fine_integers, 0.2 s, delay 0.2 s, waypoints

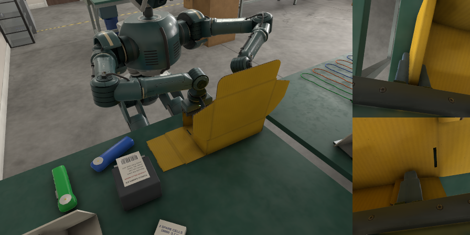R 406 -36 823, -8 5 -100, -11 -99 -4, 0. L 504 154 822, 40 -5 -91, -13 -99 0, 9. Base. Camera 969 -479 1441, -65 41 -64, 56 83 -5
40593,-3615,82338,-30936,1734,1284,0,50368,15357,82173,30414,-2030,6429,915,0,0,0

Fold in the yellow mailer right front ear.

41002,-3765,85075,-30940,1738,1320,0,50441,15398,81457,30248,-2122,6698,0,-68,-13,-3
